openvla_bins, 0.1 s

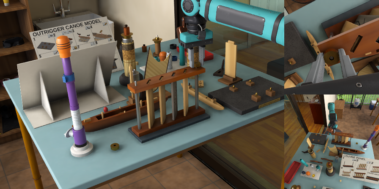R 204 -118 1356, 7 90 44, -94 20 -26, 29. Camera 724, -7 -90 -44

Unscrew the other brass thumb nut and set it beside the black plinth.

128 128 128 125 91 110 0
